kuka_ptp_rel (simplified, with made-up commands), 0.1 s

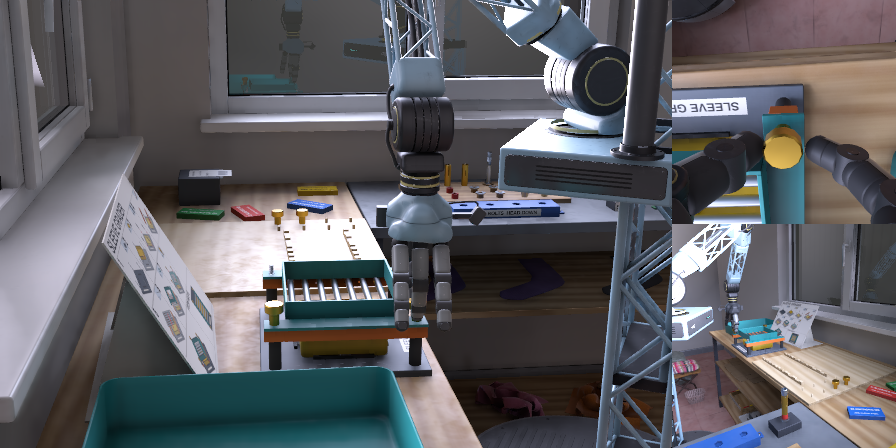R joints -38 47 46 117 -55 41 7, 219 554 121, 0 0 -100, -39 92 0, 30, tips 0 -27 175, 30 124 157, 0 27 178, -30 125 157. Torso joints 515. Base. Camera -197 1828 627, 38 -88 -28, -92 -40 0

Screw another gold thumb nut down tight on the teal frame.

PTP_REL {A1 -0.06, A2 -0.06, A3 -0.02, A4 0.09, A5 -0.02, A6 -0.06, A7 0.11}
GRIP(32.1)
SET_thumb({thumb_x 0.0, thumb_y -1.0, thumb_z 0.7})
